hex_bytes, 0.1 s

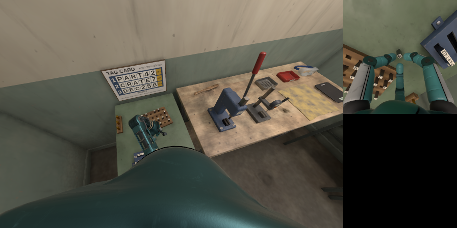R -118 759 300, 0 100 -8, -86 -4 -50, 20, tips 0 -19 152, 16 9 153, -16 9 152. Base. Camera 823, 0 84 54, 100 0 0

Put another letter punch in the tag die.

7FE7FF820800800800DCE800800800800800800800800800800800800
